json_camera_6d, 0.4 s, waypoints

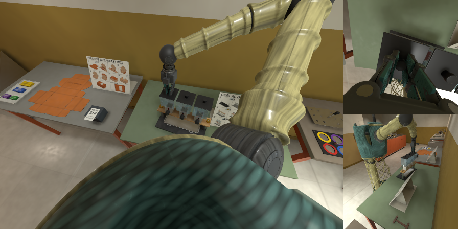R -15 -155 731, 0 53 85, 94 30 -18, 19. Base. Head -34 57. Camera 1644, 0 -54 -84
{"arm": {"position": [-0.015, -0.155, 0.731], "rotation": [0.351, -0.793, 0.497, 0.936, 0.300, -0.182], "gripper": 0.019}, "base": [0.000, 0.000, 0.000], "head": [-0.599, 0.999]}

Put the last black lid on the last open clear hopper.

{"arm": {"position": [-0.016, -0.154, 0.731], "rotation": [0.351, -0.794, 0.497, 0.936, 0.300, -0.182], "gripper": 0.038}, "base": [0.000, 0.000, 0.000], "head": [-0.597, 0.999]}
